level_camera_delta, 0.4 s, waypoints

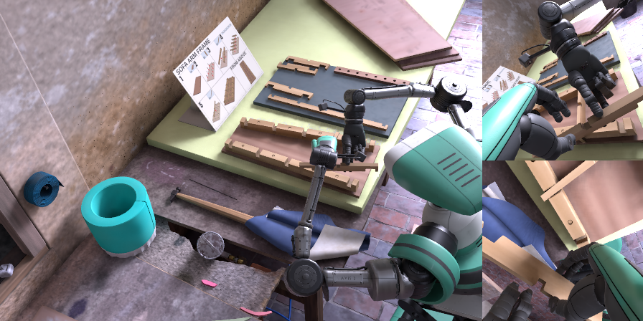R 198 1244 1158, -16 26 -95, 5 96 26, 31, tips 15 24 124, 24 70 126, 6 69 125, -10 42 56, -22 42 51. L 142 1201 1148, 6 96 26, -12 26 -96, 25, tips 15 -27 124, 24 -67 126, 6 -67 125, -10 -41 66, -22 -39 59. Base. Camera 1445, -9 71 70, 99 12 0

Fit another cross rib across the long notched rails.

R500500500500500500485t501516496i499491498m499491497r500500500l501499501 L499536509501504500500t500500500i500501500m500500500r500500500l500500500 B500500500
